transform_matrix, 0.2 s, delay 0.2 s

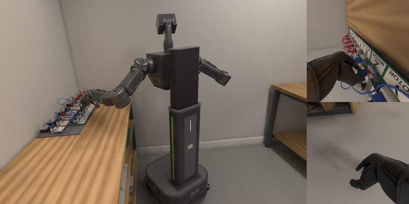R 343 -496 138, 51 -52 -68, 78 61 12, 17, tips 13 19 104, 13 60 105, 5 36 62, -8 34 55, -18 33 50. L 331 572 60, 38 64 -67, -87 50 -1, 7, tips 13 -24 105, 13 -51 106, 5 -37 57, -8 -35 50, -18 -34 45. Base. Camera -950 780 526, 79 -50 -36, -55 -83 -6
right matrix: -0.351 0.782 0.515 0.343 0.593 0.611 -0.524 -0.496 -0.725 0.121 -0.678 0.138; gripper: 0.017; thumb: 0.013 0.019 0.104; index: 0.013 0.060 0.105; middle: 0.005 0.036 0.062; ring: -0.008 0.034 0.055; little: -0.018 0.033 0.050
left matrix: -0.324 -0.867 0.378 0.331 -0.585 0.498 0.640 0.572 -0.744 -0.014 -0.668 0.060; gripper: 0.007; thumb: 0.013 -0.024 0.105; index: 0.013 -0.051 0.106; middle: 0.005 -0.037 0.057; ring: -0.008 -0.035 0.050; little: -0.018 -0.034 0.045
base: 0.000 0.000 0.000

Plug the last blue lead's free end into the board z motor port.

right matrix: -0.351 0.782 0.515 0.343 0.594 0.611 -0.523 -0.496 -0.724 0.123 -0.679 0.138; gripper: 0.016; little: -0.017 0.033 0.049
left matrix: -0.324 -0.867 0.378 0.331 -0.584 0.498 0.641 0.560 -0.744 -0.013 -0.668 0.060; gripper: 0.000; thumb: 0.013 -0.031 0.103; index: 0.014 -0.045 0.105; middle: 0.005 -0.037 0.056; ring: -0.009 -0.035 0.050
